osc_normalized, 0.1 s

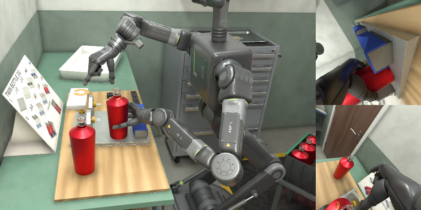R 515 96 284, 18 10 -98, 86 47 21, 72, tips 15 -12 123, 15 106 124, 6 44 74, -10 40 66, -22 39 59. L 452 74 97, 95 -13 -30, 14 99 3, 71, tips 15 -3 125, 21 -93 128, 4 -86 126, -13 -88 122, -27 -100 104. Base. Camera 554 1194 762, -21 -86 -46, -98 21 5

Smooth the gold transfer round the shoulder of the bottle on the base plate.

[-0.025, 0.069, 0.000, 0.000, 0.000, 0.000, -0.49, 0.000, 0.000, 0.000, 0.000, 0.000, 0.000, 0.000, 0.000, 0.000, 0.000, 0.000, 0.000, 0.000, 0.000, 0.000, 0.000, 0.003, 0.000, 0.000, 0.000, 0.000, -0.14, 0.000, 0.000, 0.000, 0.000, 0.000, 0.000, 0.000, 0.000, 0.000, 0.003, 0.023, 0.000, 0.000, 0.000, 0.000, 0.000, 0.000, 0.000]
